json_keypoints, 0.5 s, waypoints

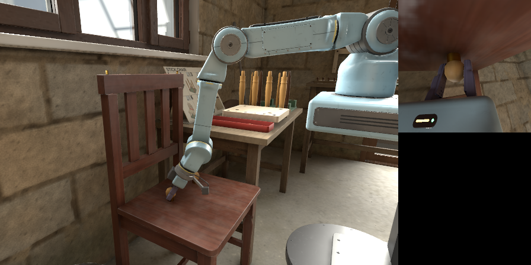R 568 292 476, 42 28 -86, -55 83 0, 32. Camera 115 872 892, 49 -83 -25, -86 -51 1
{"arm": {"points": [517.8, 258.5, 580.0, 582.5, 270.1, 476.4, 553.9, 313.1, 476.2]}}

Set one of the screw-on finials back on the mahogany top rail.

{"arm": {"points": [527.7, 279.9, 766.4, 581.3, 310.4, 663.0, 568.6, 325.8, 662.9]}}
